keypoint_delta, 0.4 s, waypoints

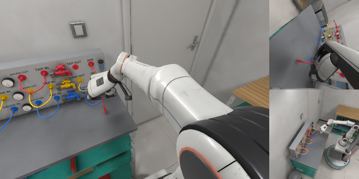R -170 467 515, -6 86 50, -98 6 -21, 11, tips 24 44 155, 25 90 157, 9 62 105, -14 57 94, -30 56 84. Base. Head -23 38. Camera 594, 0 62 78, 100 0 0

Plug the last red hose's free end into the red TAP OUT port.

R532557490457497502472497488t500500500i499499500m500500500r500500500l500500500
